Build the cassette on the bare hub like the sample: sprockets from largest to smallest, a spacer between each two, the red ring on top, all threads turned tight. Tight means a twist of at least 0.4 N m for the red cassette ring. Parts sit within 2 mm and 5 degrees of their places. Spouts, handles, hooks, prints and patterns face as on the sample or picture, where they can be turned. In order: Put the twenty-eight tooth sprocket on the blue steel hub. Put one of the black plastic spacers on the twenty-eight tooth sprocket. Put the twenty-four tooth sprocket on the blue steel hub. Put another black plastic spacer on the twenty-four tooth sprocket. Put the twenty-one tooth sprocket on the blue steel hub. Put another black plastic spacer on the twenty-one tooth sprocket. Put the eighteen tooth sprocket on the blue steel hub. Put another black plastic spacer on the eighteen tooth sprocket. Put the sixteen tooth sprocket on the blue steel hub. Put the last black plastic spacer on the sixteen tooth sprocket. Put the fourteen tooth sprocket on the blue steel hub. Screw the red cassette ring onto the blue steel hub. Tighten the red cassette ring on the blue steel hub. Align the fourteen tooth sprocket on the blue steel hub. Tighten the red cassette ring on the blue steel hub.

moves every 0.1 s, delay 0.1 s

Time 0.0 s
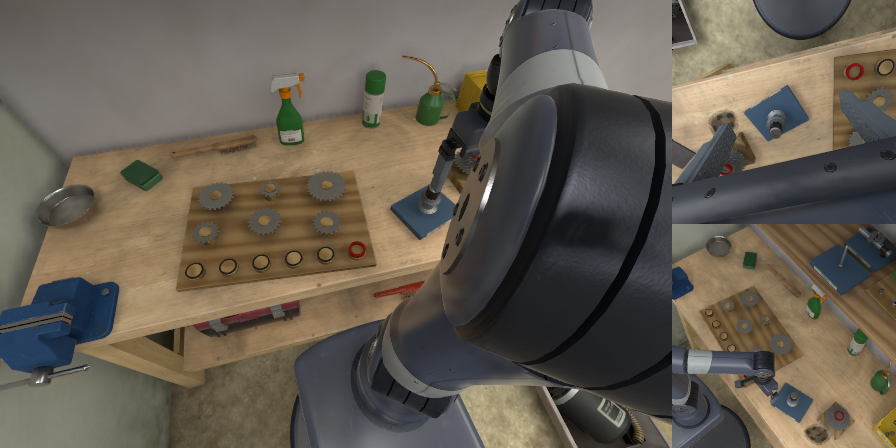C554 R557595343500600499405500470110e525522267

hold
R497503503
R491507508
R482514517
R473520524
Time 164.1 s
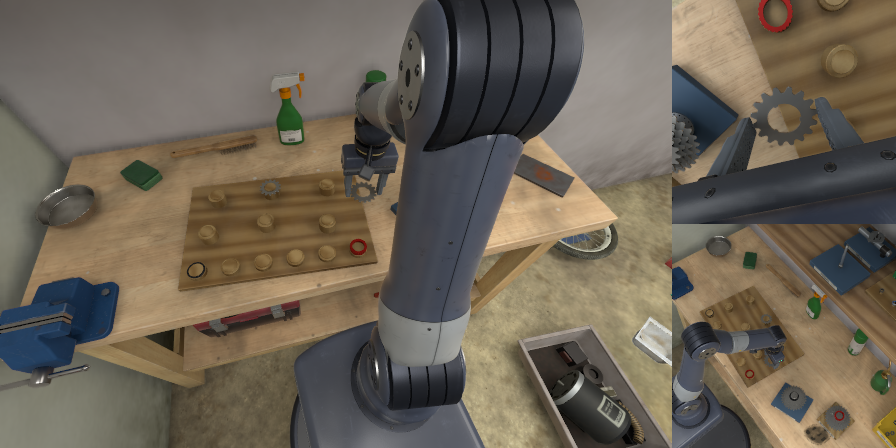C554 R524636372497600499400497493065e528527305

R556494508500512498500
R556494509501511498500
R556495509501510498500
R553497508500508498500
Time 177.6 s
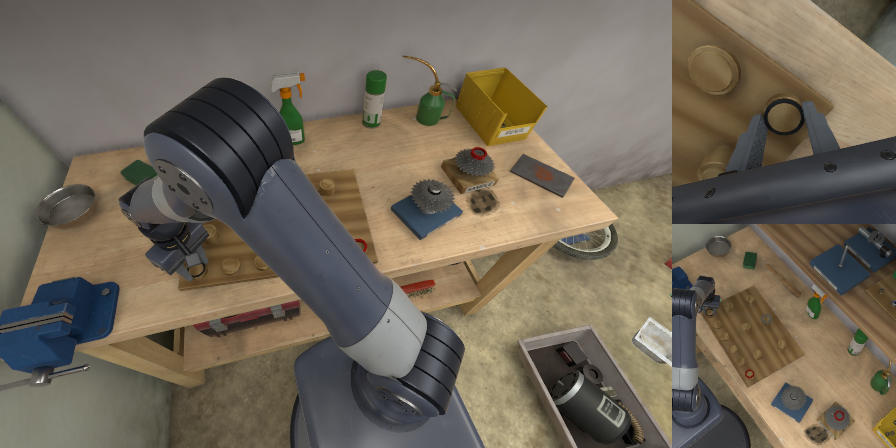C555 R419660329498600497454496411040e475544301

R501498499497500502500
hold
hold
R501498499497500502500
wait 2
R501498499496500503500
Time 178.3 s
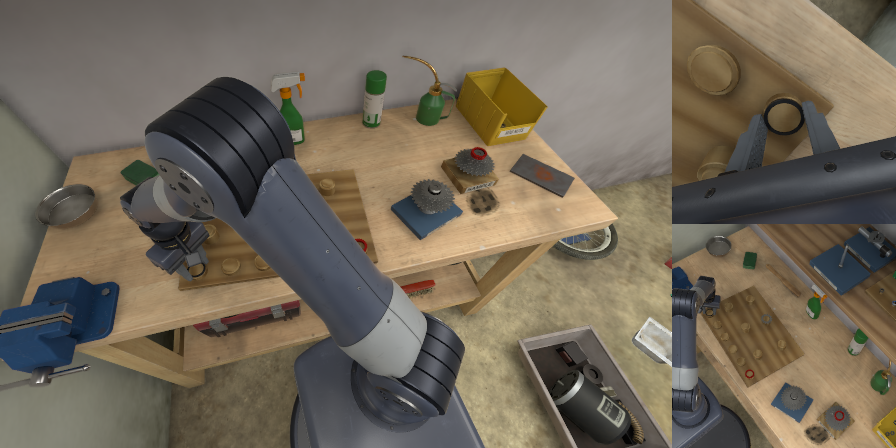C555 R419660329498600496454495411040e475544301

R500497499494500503500
R501496499
R501496499
R501496499497500502500
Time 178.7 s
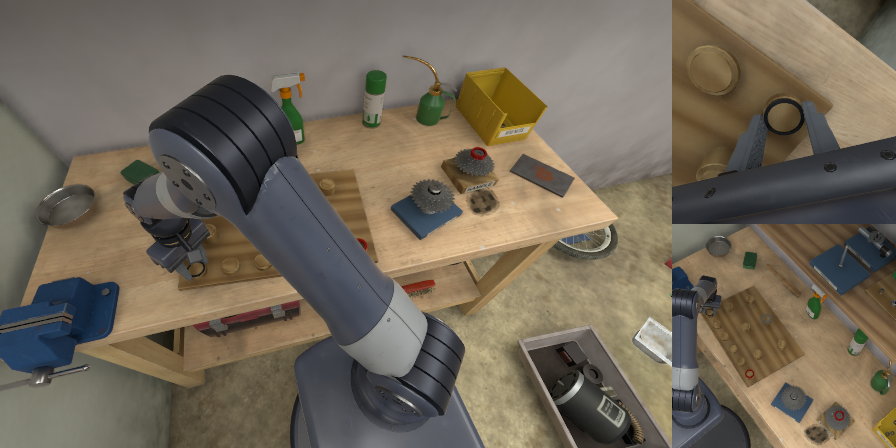C555 R419659328495599491454490412037e476544302

hold
hold
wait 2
R501499500500500500515
hold
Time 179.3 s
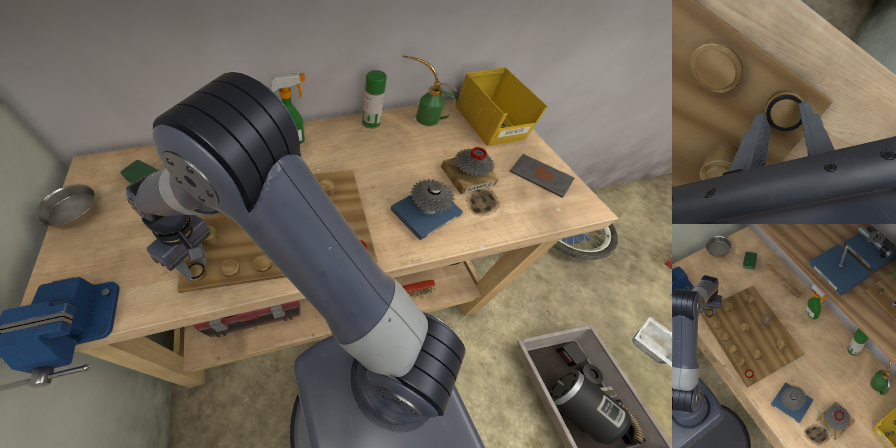C555 R419658328495599490454489412034e476544302

hold
hold
hold
R501499499504500498500
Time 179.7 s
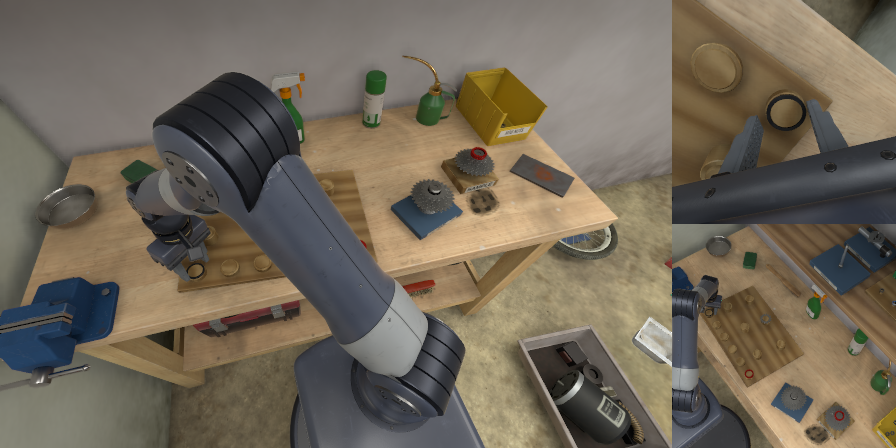C555 R419658329495599490454489412049e476544302

R501498499509500495500
R501498499508500496500
R501498500504500498500
hold
